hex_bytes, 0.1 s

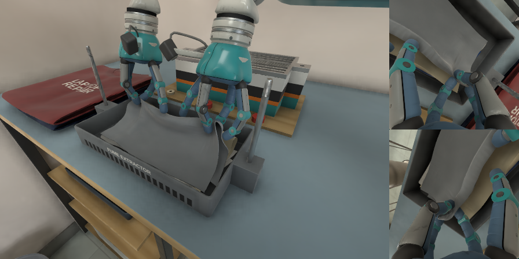R 30 173 253, -16 95 -25, 71 29 64, 0, tips 0 -7 123, 75 0 122, 0 6 120, -32 0 123. L -116 171 355, -13 97 -20, -65 -24 -72, 0, tips 0 9 124, 75 0 122, 0 -3 117, -36 0 123. Base. Head 12 36. Camera 240, 0 58 81, 100 0 0

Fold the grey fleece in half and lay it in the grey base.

81184181C81B8037EDFFF8008008008008008008008008008008008007F37B78207EB8097EFFFF800800800800800800800800800800800800800800800800800
